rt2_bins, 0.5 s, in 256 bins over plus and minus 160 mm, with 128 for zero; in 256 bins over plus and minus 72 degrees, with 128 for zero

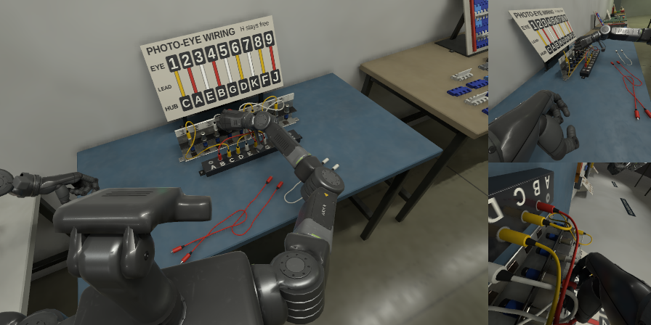R 747 -192 126, 91 10 -40, -7 99 9, 2, tips 15 34 107, 19 56 109, 7 46 63, -10 43 55, -22 42 51. L 432 268 162, -27 -39 -88, -82 57 0, 8, tips 17 -30 106, 18 -64 108, 6 -43 74, -10 -40 66, -21 -40 59. Base. Camera -99 -124 785, 67 -10 -74, -21 -98 -6

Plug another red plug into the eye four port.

0 124 122 128 128 128 128 255 128 130 126 129 127 126 128 128 128 128 128 128 128 128 128 128 128 128 128 128 128 232 128 128 128 128 128 128 128 128 128 128 128 128 128 128 128 128 128 128
